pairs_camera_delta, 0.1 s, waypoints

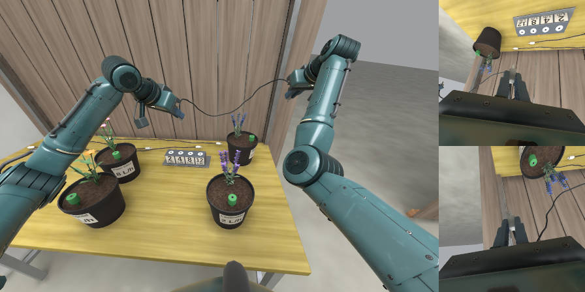R 274 -197 562, -8 15 99, -99 6 -9, 14. L -142 -110 511, 34 23 91, -87 -28 40, 12. Base. Camera 546, 0 -82 -58

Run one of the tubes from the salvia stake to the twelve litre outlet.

R: position x=-20 y=+19 z=+19 rotation rx=+0.3 ry=-0.8 rz=-0.2 grip=-14 | L: position x=+7 y=+17 z=+46 rotation rx=+0.5 ry=-1.6 rz=-1.2 grip=-12 | base forward=+0 left=+0 turn_left=+0.0
